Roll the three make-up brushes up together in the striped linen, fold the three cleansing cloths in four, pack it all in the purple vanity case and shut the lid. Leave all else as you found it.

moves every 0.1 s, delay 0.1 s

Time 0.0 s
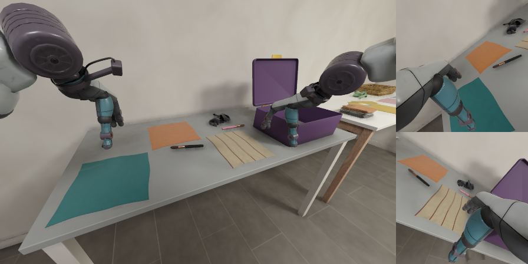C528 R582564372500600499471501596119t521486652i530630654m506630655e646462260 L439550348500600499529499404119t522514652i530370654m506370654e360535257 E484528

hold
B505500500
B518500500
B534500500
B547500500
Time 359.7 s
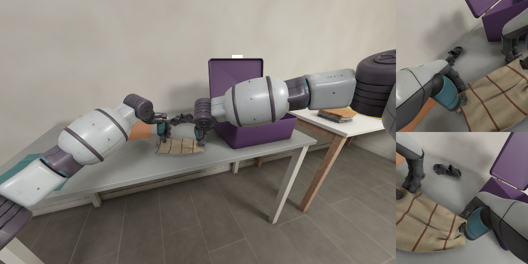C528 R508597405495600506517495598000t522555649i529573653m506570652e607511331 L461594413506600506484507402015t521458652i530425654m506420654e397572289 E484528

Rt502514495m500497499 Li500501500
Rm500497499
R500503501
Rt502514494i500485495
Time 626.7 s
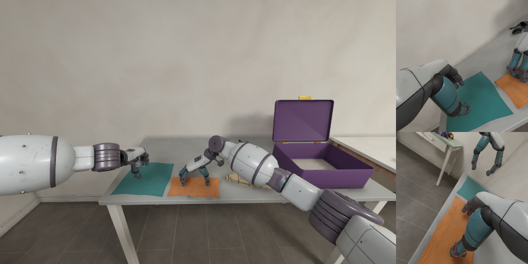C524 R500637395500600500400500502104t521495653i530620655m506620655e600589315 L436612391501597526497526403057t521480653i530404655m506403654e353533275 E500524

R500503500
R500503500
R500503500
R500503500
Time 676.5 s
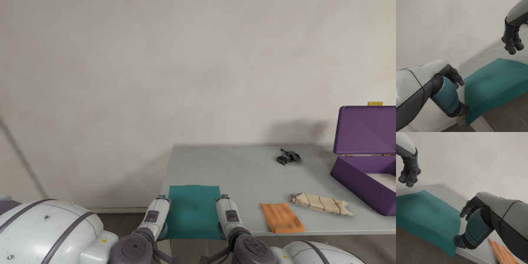C524 R526629339498588547499453588056t522520653i530596655m505596654e641609271 L474629338499588547501547412057t522480653i530404655m506403655e366552291 E500524

R500505482517500500500 L499506481516500500500e503538495
R500507483517500500500 L499508482517499500500e502545492
R500509484517501500500 L499509484517500500500e502545488
R500511488517501500500 L499511488517500500500e502543487
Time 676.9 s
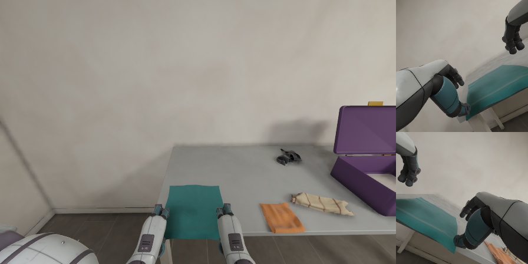C524 R527630332498574567499433574056t522520653i530596655m505596654e643614262 L474630331499575566501566425057t522480653i530404655m506403655e367567289 E500524

R500516492514500500500 L499516492515500500500e501541484
R500524497510499499500 L499524496510500501500e499541479
R500531502506500499500 L499530501507500501500e498540475
R499534504505500500500 L499534504505500500500e499536476
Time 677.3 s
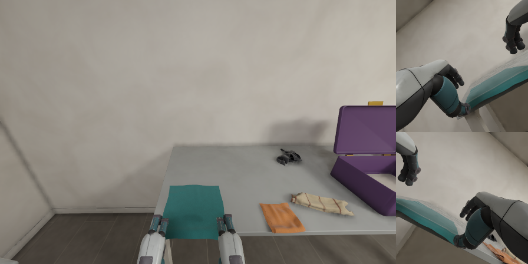C524 R527637330499561579499421561056t522520653i530596655m505596654e643618255 L473636328498562579501579438057t522480653i530404655m506403655e367584282 E500524

R499528507504500500500 L499529507504500500500
R500518512 L500518511
R501508516 L500508515
R501503517e498497509 L500503516
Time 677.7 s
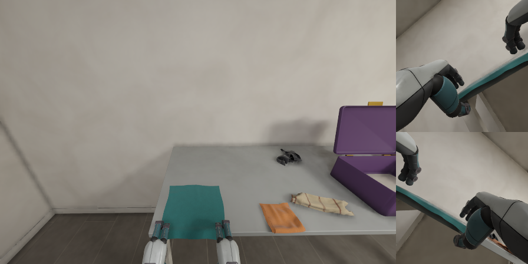C524 R526647334499557582499418557056t522520653i530596655m505596654e641622254 L473646332498558582501582442057t522480653i530404655m506403655e367594277 E500524

R500501513 L500501513
L500500507
hold
hold
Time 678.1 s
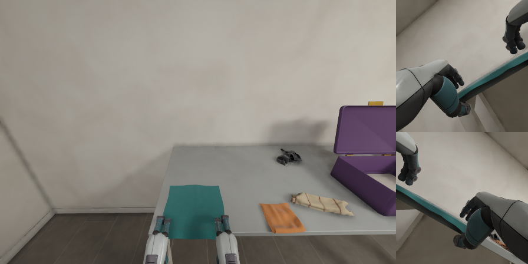C524 R526647338499557582499418557056t522520653i530596655m505596654e640621256 L473647337498558581501581442057t522480653i530404655m506403655e368593277 E500524

R500500500
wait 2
R500499501 L500499501
R500497502 L500498502
R500495502 L500495502
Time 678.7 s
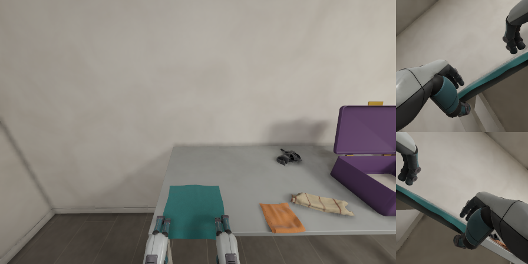C524 R526647338499558582499418557056t522520653i530596655m505596654e640621256 L473647337498558581501581442057t522480653i530404655m506403655e368593277 E500524

R500492501 L500492501
R500489500 L500489500e498494502
R500488500 L500488500e498493502
R500488500 L500487500501500500500e497494501
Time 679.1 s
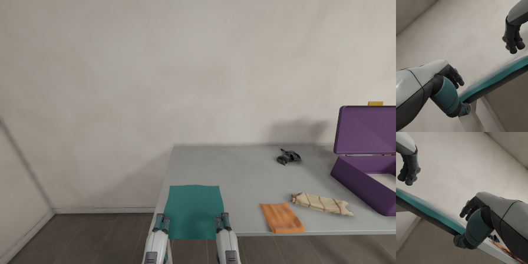C524 R526644339499557582499418557056t522520653i530596655m505596654e641620257 L473644337498558581501581442057t522480653i530404655m506403655e367592278 E500524

R500488500 L500488500e497495500
R500489500 L500490499e497495500
R501490500t500501500i500499500m501499500 L500491500t500499500i500502500m500502500
R501494500t499500500i500499500m501500500 L500493500t499500500i500501500m500501500
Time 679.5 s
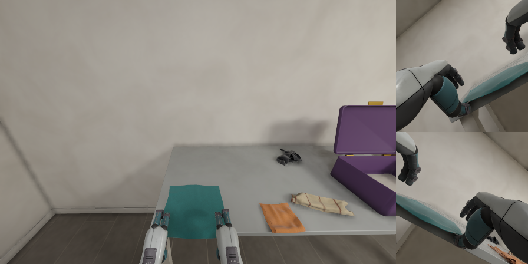C524 R526639339499558582499418558056t522520653i530596655m505596654e641619258 L473639337498558582501582443057t522480653i530404655m506403655e366590278 E500524

R500497500t500506500i500496500m500498500 Lt500494500i500504500m500502500
Rt500501500i500499500m500499500 L500498500t500499500i500501500
R500499500m499500500 Li500501500
Rt500508499i500494499m500497499 Lt500492499i500506499m500504499
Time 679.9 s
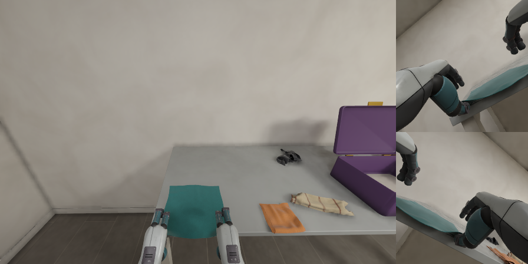C524 R526637339499558582499418558051t522523653i530594655m506595654e641618258 L473637337498557582501582443051t521477653i530407655m506405655e365589278 E500524

Rt500500501i500499500m500499500 Lt500499500i500501500m500501500
Rt500502500i500496500m500496500 Lt500497500i500504500m500504500
Rt500501501i500497501m500496501 L500500501i500501500m499500500
Rt500503500i500497500 Lt501489498i500507499m500503499
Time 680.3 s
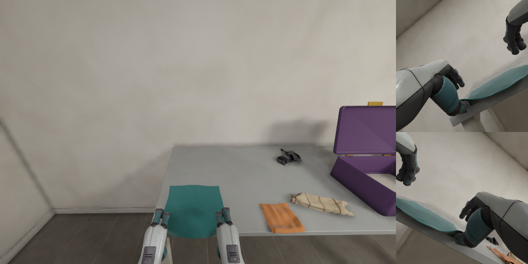C524 R527637339499558582499418558047t521525653i530592654m506593654e642618258 L473637337498557582501582443046t521475653i530409655m506408654e365589278 E500524

Rt500506499i500497499m500499500 Lt500499500i500501500m500502500
Rt500502500i500499500m500498500 Lt500497500i500502500
Rt500501500 Lt500491499i500507499m500505500
R500500501t500501500 Lt500500501i500500501m500501500
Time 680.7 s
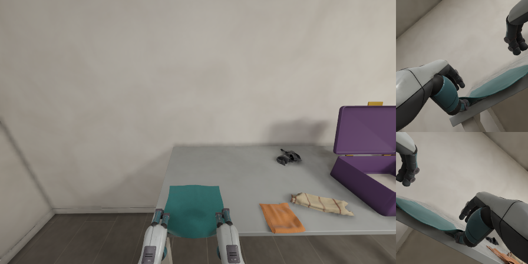C524 R526637339499558582499418558040t522528653i530587654m506590654e642618258 L473637337498557582501582443039t522471653i530413654m506410654e365589278 E500524

Rt500504500i500497500m500496500 Lt500500501i500501501m500504501
R500502501t500505499m500498499 L500501500t500501500i501500500m500501500
Rt501513498i500492499m500496499 L500502500t500501500i500502500m500501500
R500502501t501517496i500490497m500495498 L500503500t500497500i500504500m500503500
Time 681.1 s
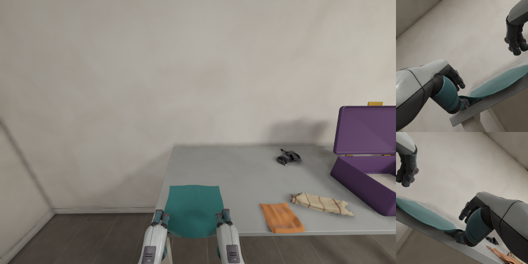C524 R526637339499558582499418558037t521529653i530586655m506586654e642618258 L473637337498557582501582443033t522468653i530416655m506414655e365589278 E500524

R500502501t502522495i500488497m500494499 Li500504500m500505500
R500502502t502521495i500491498m500495499 L500502500t500497500i500505500
Rt501512496i500493498m500495499 Lt500497500i500505500m500505500
Rt498486504i500508503m500503502 Lt500497500m500505500
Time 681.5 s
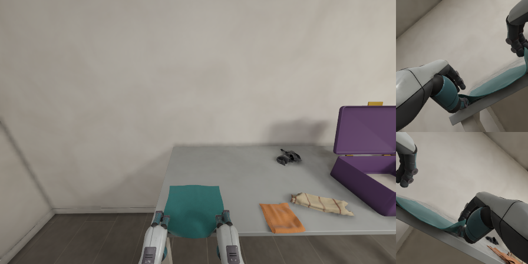C524 R526638339499558582499418558007t523549649i530573652m506580653e641619258 L473638337498557582501582443025t522465653i530420655m506418654e366589278 E500524

Rt498487505i500506503m500500502 Lt499497500i500503500m500505500
Rt498491505i500503503m500498502 L500501500t499497500i500504500m500505500
R500501500t500501501i500497500 Lt500496500i500504500m500505500
Rt500505500i500495500m500495500 Lt500496500
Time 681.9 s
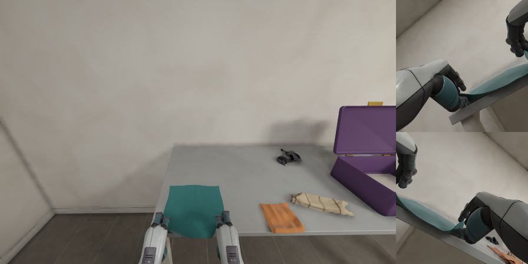C524 R526638339499557582499418557019t521539653i530577655m506579655e641619258 L473638337498557582501582443017t521462653i530425655m506424654e366590278 E500524

Ri500498499m500499499 L500500499t500496500
Rt501512497i500493498m500496499 Lt500497499i500504499m500502499
Rt502521493i500488495m500494497 Lt501492498i500507498m500503499
Rt502522491i499487495m500493497 Lt500499500i500501500m500501500
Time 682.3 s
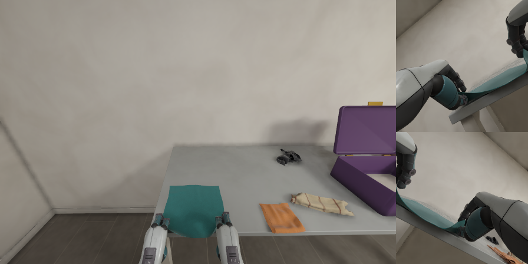C524 R526638339499557582499418557008t522545653i530572654m506575654e641619258 L473638337498557582501582443008t522457653i530429655m506428654e366590278 E500524

Rt502517493i499489496m501495498 Lt500499501i500501501m500503501
Ri499488496 Lt499500501i500502501m500504501
Lt500497501i500504500m500505500
Rt503516494i500487495m500497499 Lt500496501i500506500m500506500
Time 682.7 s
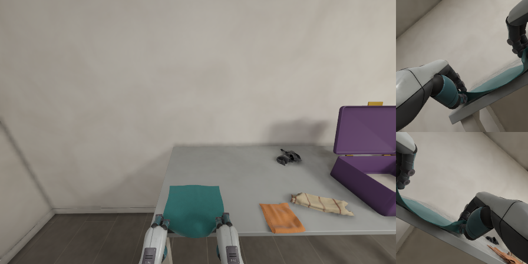C524 R526638339499558582499418558000t521553650i529570653m506569652e641619257 L473638337498557582501582443003t522455653i530432655m506432655e366590278 E500524

Lt500495500i500505500m500505500
Ri500486495 Lt500493500i500506499m500505500
Rm500496499 Lt500494499i500504499m500501499
Lt501485495i499510496m500505497
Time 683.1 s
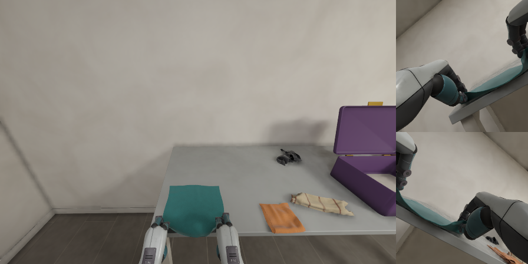C524 R526638339499558582499418558000t521554650i530570653m506569652e641619258 L473638337498557582501582443000t521454655i530435656m506437656e366590278 E500524

Rt503516494 Lt502476491i499517493m501509495
Rt503517493 Lt503468487i498521491m501511495
Ri499485494
Rm500496498 Li497516493
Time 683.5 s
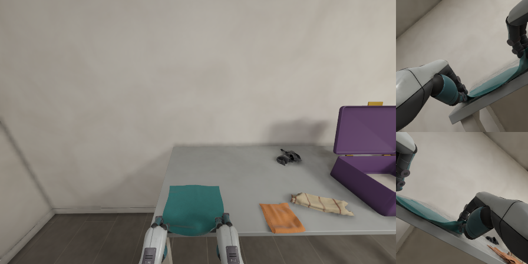C524 R526638339499558582499418557000t521554650i531570654m506568652e641619258 L473638337498557582501582443000t521453654i532441654m506438655e366590278 E500524

hold
hold
hold
hold
R500494502497500500500 L500495503497500500500
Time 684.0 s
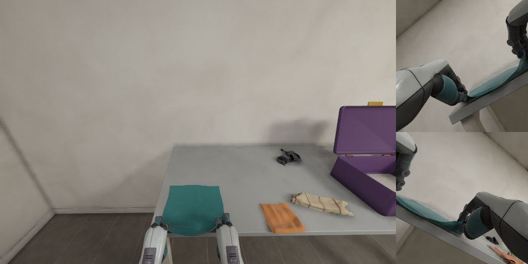C524 R526638339499558582499418557000t521554650i531570654m506568652e641619258 L473638337498557582501582443000t520452654i530440654m506438655e366590278 E500524

R501487503494500500500e503492509 L500488505493500500500
R501480506491500500500e504488513 L499481508490500499500e492479503
R501479508488500500500e503487515 L499479509488500499500e491475503
R501479509487500500500e501486516 L499479511488501500500e492474503
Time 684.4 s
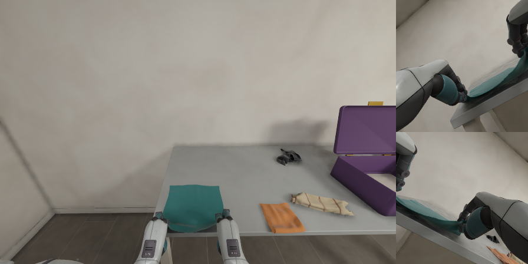C524 R527634340499564577499423564000t521554650i531570654m506568652e642616260 L473634339498564577501577436000t520452654i530440654m506438655e364585278 E500524

R501482509487500500500e500487517 L499482511487501500500
R501483511487500500500e499487518 L499484512487500500500
R500484513487500500500e498486520 L500485512486500500500
R500486514487500500500e497485520 L500486513486500500500
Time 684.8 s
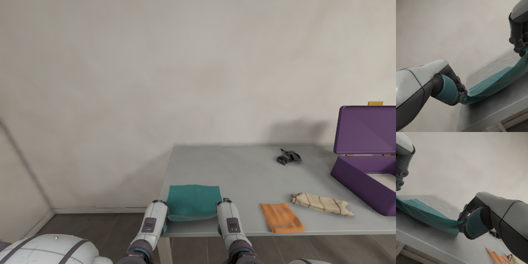C524 R527627344499577564499436577000t521554650i531570654m506567652e642610268 L472627343499577564501564423000t520452654i530440654m506438655e361575279 E500524

R500487514486500500500e496485520 L499487514486500500500
R501489514486500500500e496486520 L499489515487500500500
R500490515486500500500e495487520 L499490515487500500500
R500492516487500500500e494487519 L500492515486500500500
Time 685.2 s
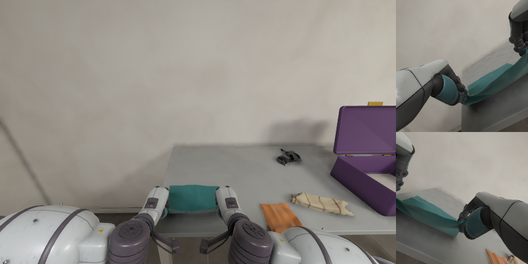C524 R527622349499588547498453588000t521555650i531570654m506567652e641604276 L472622348499588547501547412000t520452654i530440654m506438655e360565282 E500524

R500492516487500501500 L500492515486500500500
R501494515487500500500 L500494515486500500500
R501493515487500500500 L499494516487500500500
R500495516486500500500 L500494516487500499500
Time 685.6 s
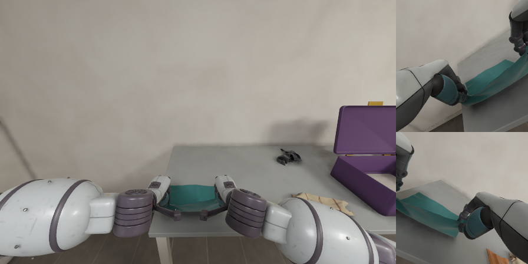C524 R527619355499596529498471596000t521555650i531570654m506567652e638599283 L472620354499596529502529404000t520452654i530440654m506438655e361558285 E500524

R500495517486500500500 L500495516487500499500
R500496517487500500500 L500496516486500500500e506484510
R500496516487500500500 L499496517487500500500
R500497515488500500500 L500497515488500500500t504469488
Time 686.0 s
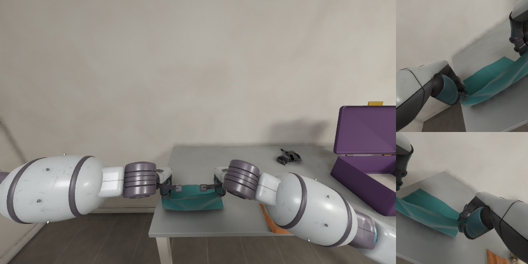C524 R527617360500600510498490600000t521555650i531570654m506567652e634595290 L472618360500600509502509400000t520452654i530440654m506438655e363552288 E500524

R500498513490500500500e491492512 L500498513489500500500
R500499511492500501500e494493509 L500499511492500500500
R500499508495500500500 L500499508495500500500
R500500504497500500500 L500500504497500500500
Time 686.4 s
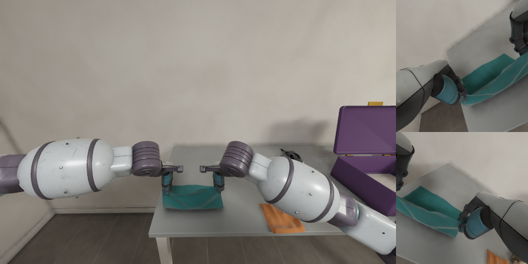C524 R527617365500600494498506600000t521555650i531570654m506567652e629592296 L472617365500600494502494400000t520452654i530439654m506438655e367549292 E500524

hold
hold
hold
hold
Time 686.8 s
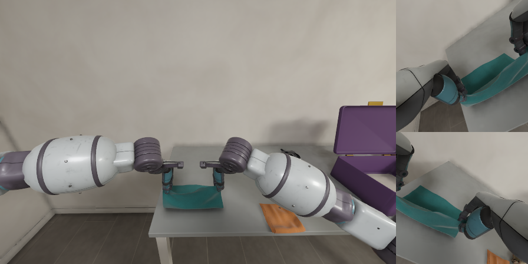C524 R527617366500600491498509600000t521555650i531570654m506567652e628592297 L472617366501600491502491400000t520452654i530439654m506438655e368549293 E500524

hold
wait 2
R500501504497500500500 L499501504497500500500
R500501508494501500500 L499501509493501500500
R500502513491501500500 L499502514490501500500
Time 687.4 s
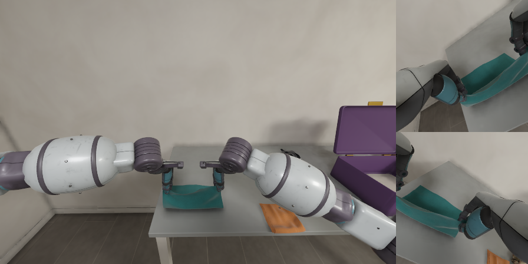C524 R527617367500599490498510599000t521555650i531570654m506567652e628592298 L472617366501599490502490401000t520452654i530439654m506438655e368549294 E500524

R501504516488501500500 L499503517488501501500
R501505517487500500500 L499504519487501501500
R500504517487500500500 L500504519487501500500e518497516
R500505517487501500500 L500506518487500500500e519498516
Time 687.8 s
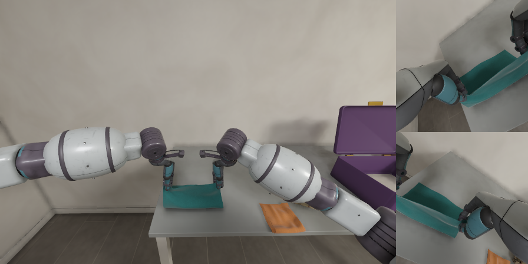C524 R527618372500597474499526597000t521555650i531570654m506567652e622591302 L471618372500596473500473404000t520452654i530439654m506438655e373548299 E500524

R501506517487501500500 L499506518487500500500e520500516
R501507517488501500500 L500507518487501500500
R501508516488501500500 L500508518488501501500
R501509516488501500500 L500509518488501501500
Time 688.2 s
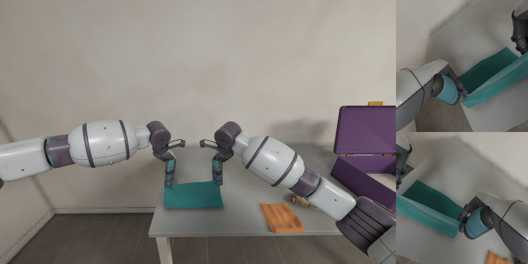C524 R527620378500590456501544590000t521555650i531570654m506567652e614589308 L471620379500589455499455411000t520452654i530439654m506438655e382548306 E500524

R501510516488501500500 L500510518487501501500
R501513516487500500500e478493513 L500513518487501500500
R501515516487500500500e480487514 L501514517488501500500
R501515515489501500500e483484513 L501515516489501501500
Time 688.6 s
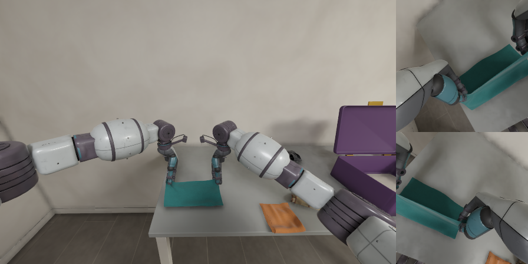C524 R528624384499579439501561579000t521555650i531570654m506567652e604587314 L471624386499579439498439421000t520452654i530439654m506438655e394552313 E500524

R502515513490501500500e482489511 L501515514490501501500
R502515511492501501500 L501515512492501501500
R502517510494501501500 L501516511494501501500
R501516508496501500500 L501516509495501501500
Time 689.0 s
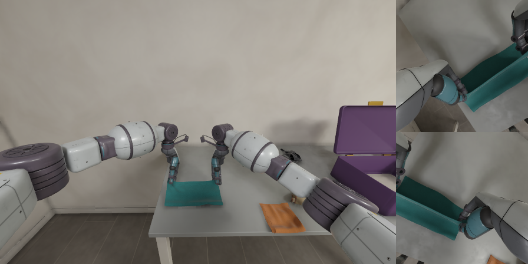C524 R528630390498569427502573569000t521555650i531570654m506567652e596582319 L471630391498569427498427432000t520452654i530439654m506438655e407556319 E500524

R501515507496501500500 L501515508496501500500
R501512505497500500500 L501512506497501500500
R501509503498500500500 L500509504
L500505501499500501500
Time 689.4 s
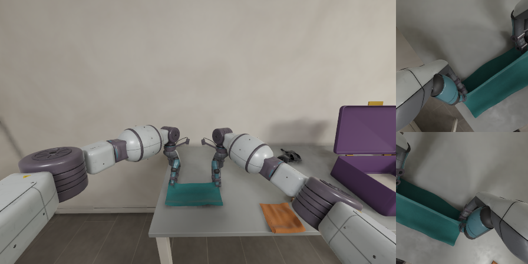C524 R528636392497564423502577563000t521555650i531570654m506567652e590583320 L472636394497563423497423437000t520452654i530439654m506438655e416560322 E500524

hold
hold
hold
R500503502 L500502503
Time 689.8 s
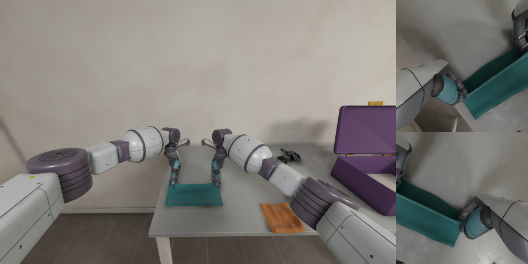C524 R528637393497563423502578563000t521555650i531570654m506567652e589583321 L472637395497563422498422437000t520452654i530439654m506438655e417561323 E500524

R501505504 L500503505
R501505505 L500504505
R500504504t503515494 L500504505t504470488i499517493
Rt502508497i498490496m501500500 Lt503479492i499510496m500504497
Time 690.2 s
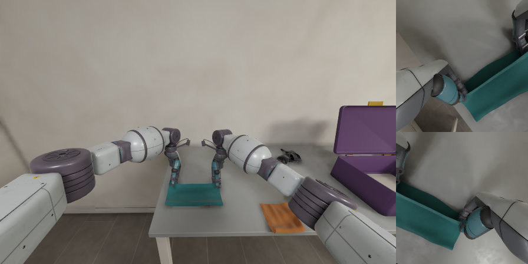C524 R529639394497563422503578563000t521555650i531570654m506567652e588583321 L472638396497563422498422437000t520452654i530439654m506438655e419562323 E500524

Rt501495501i498499499m500506502 Lt502495497i500496500m500495499
Rt501486503i499504501m500510504 Lt501507499i501493499m500488500
Rt501485504i499505501m499510504 Lt501509500i501486501m501488500
Rt501488503i500505501m499510504 Lt502510500i501487500m500491500
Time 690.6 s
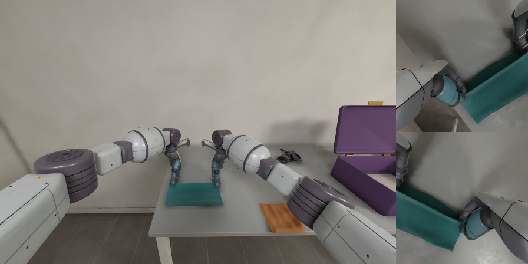C524 R529639395497563423503577563000t521550651i530571654m506568652e587583321 L472639397497563422498422437000t520452653i529434655m506432654e421562324 E500524

Rt500496501m499510503 Lt501504500i500492500
Rm500511503 Li500499499m500494501
R501502500m500511503 L500501501t500501500i499500500m500492502
Rt500497500i500503500m500515503 L500500500t500502500i500498500m500490502
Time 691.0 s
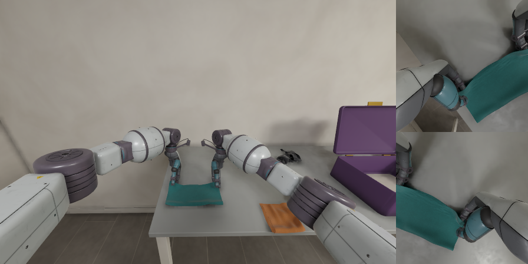C524 R529638395497564423503577564013t521540654i530576655m506571653e587583321 L472639397497563422498422437015t522460653i530423654m506427653e421562324 E500524

R500501499t500499500i500501500m499513504 L500500499m500490502
R500501498t500496500i500504500m499517503 L500500499t500504500i500496500m500487502
R500501498499500500500t500499500i500501500m499514503 L501500499t500502500i500498500m500489502
R500502499t500496500i500504500m500516502 L501500499t500505500i500496500m500486502
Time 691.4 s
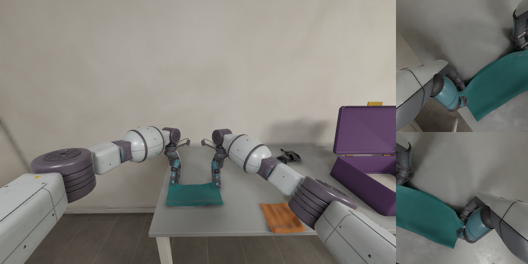C524 R529637394497564423503577564018t521538653i530578655m506577654e588583321 L471638397497563422498422437021t522463653i530421654m506422653e419561324 E500524

R500502500t500495500i500504500m500517502
Ri500504500m500517502 L500502500m500489502
Rt500499500i500501500m500514503 L500503501t500502500i500498500m500490502e500497500
R501505504500500500500t500498500i500503500m500516502 L500503505501500499500t500502500i500498500m500489502
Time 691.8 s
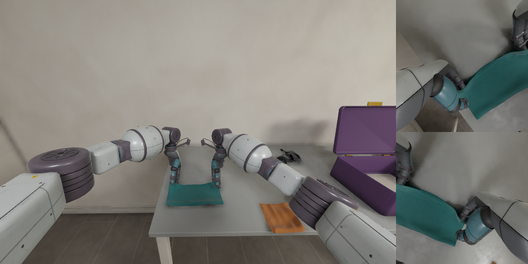C524 R528636394497564423503577564029t521533654i530582655m506583654e589583321 L471637396496563423498422437030t522467653i530417654m506416654e418561324 E500524

R501505508501500500500t500498500 L500503509502500499500i500498500
R501505512503500501500 L500504512503500500500
R500505515504500501500 L500504514504500500500m499492501
R500505515504500500500m499514503 L501503515504500499500m499493501
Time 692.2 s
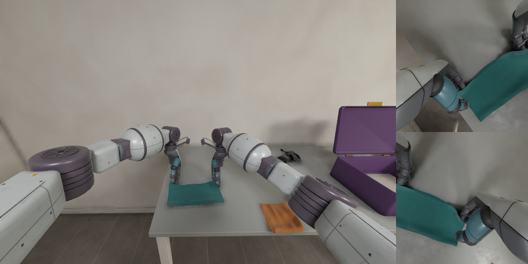C524 R529636396497566425503575566033t521532653i530585655m506586654e588582322 L471636399497566425498425434034t521469653i530415654m506413654e419560324 E500524

R500505513503500500500m499513503 L501503514504501499500
R500505510502500500500m499511503 L500503511503501500500m500496501
R501504508502500500500t500498500i500502500m499512502 L500502508502500500500t500504500i500497500m500494501
R500499505504500500500t500494500i500505500m500515501 L500498505503500500500t500507500i500493500m500490501
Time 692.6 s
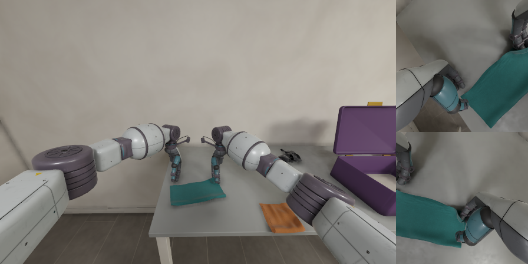C524 R529636401497571429504571570035t521531653i530585655m506589655e587581323 L471637404496570429497429430036t521469653i530415654m506410655e421559325 E500524

R500492503506500500500t500492500i500508500m500517500 L500493503505500499500t500508500i500492500m500489500
R500484500509500500500i500506500e521496495 L500486501508500499500i500495500m500491500
R500478498511499500500t501499500i500501500m500504500e525495494 L500481499510500499500t500502500i500499500m500502499
R500477497512497501500t501497500i500502500m500493499e524496494 L500478497511500499500t500504500i500497500m500503499
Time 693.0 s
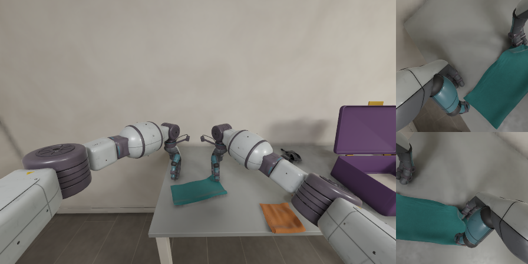C524 R528633402498577436504564577054t521524653i530593655m505605656e591580321 L471634405497575434497434425053t521476653i530407654m506400655e416557322 E500524

R499481496511495501500t500494500i500505500m500493499 L499481497511499499500m500503499
R498483496510493501500t500490500i500509500m500499499 L496482498511499499500i500497500m500501500e472485490
R497485495509492502500t500489500i500511500m500505500 L493484496510499499500
R497486493509491502500t500489500i500511500m500509500 L489484494510499499500
